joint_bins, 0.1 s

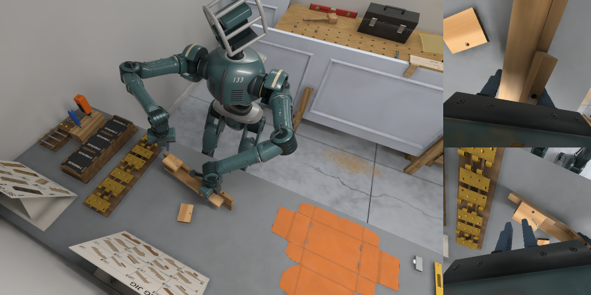R joints 103 29 -98 93 -80 93 28, 472 -125 210, -2 -9 -100, -57 82 -6, 20. L joints 96 26 -118 84 -80 66 135, 512 135 62, 0 0 -100, -99 17 0, 58. Torso joints 413. Base. Camera 929 385 1067, -54 -26 -80, -46 89 2

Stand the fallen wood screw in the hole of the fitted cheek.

124 119 128 122 126 127 109 47 128 128 128 128 128 128 128 41 128 128 128 128
